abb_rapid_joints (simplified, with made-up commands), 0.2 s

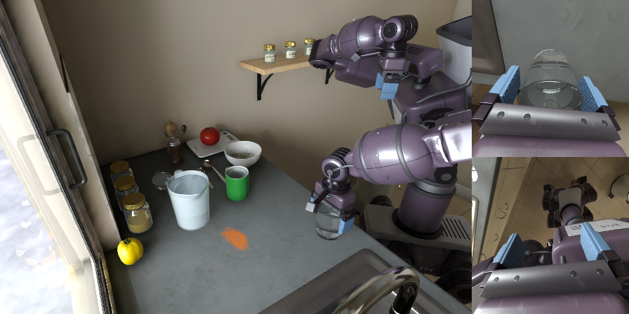R joints 131 15 -46 109 -64 108 -49, 318 140 332, 0 0 -100, 0 -100 0, 94. L joints 50 123 -50 131 104 -58 75, 450 453 61, -1 0 -100, 71 -71 0, 94. Torso joints 155. Camera 535 1087 619, 24 -82 -51, -97 -26 -4
T_ROB_R: MoveAbsJ [130.8,15.2,-45.8,109.0,-63.8,108.3,-48.8], v10, fine, tool0;
T_ROB_R: g_MoveTo 94.0;
T_ROB_L: MoveAbsJ [49.8,123.4,-49.7,130.9,103.9,-57.6,74.5], v10, fine, tool0;
T_ROB_L: g_MoveTo 94.0;
Set_torso [154.5];

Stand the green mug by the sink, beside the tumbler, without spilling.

T_ROB_R: MoveAbsJ [130.9,15.2,-45.8,109.1,-63.8,108.3,-48.7], v10, fine, tool0;
T_ROB_L: MoveAbsJ [50.7,124.7,-49.2,131.0,105.7,-58.3,73.6], v60, fine, tool0;
